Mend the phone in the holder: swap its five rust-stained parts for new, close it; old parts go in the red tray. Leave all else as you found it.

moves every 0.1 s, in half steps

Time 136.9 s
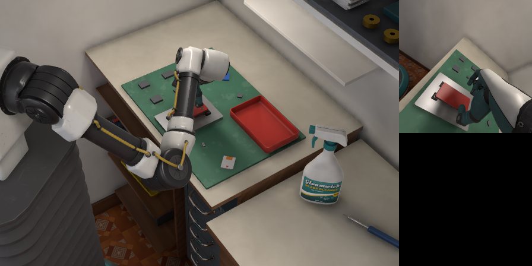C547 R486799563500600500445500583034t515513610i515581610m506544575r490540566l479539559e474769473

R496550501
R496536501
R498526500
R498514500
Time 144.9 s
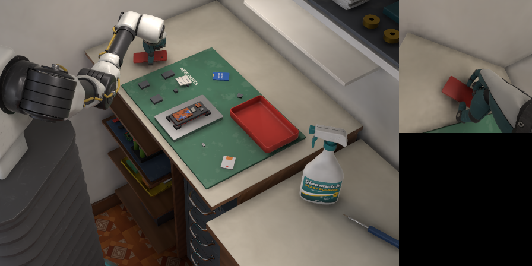C547 R452817633500600499493501600026t517518608i518575608m506545564r490543556l478542551e425763536

R497516505502502500500
R498512500
R498510498
R498506498
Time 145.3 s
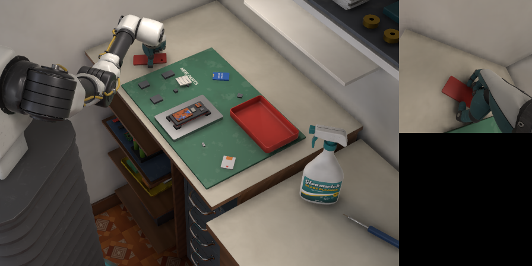C547 R452820633500600500494500600026t517518608i518575608m506545564r490543556l478542551e425762537

hold
hold
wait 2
R497498496
hold
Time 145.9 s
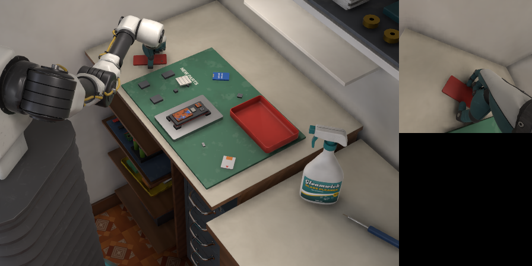C547 R452821633500600500494500600026t517519608i518575608m506545564r490543556l478542551e425762537

hold
hold
Rt502513496i501487495m500500499
Rt500504499i500495499
Rt499499500i500501500m500500501
